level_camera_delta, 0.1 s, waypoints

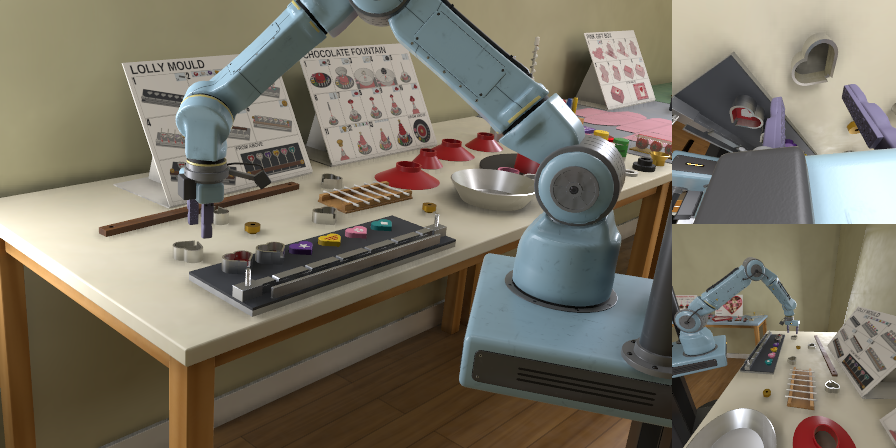R -182 460 1202, 0 100 0, -47 0 88, 58. Base. Camera 1303, 2 34 94, 100 -7 0

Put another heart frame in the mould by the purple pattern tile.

R489507501500510500500 B500500500
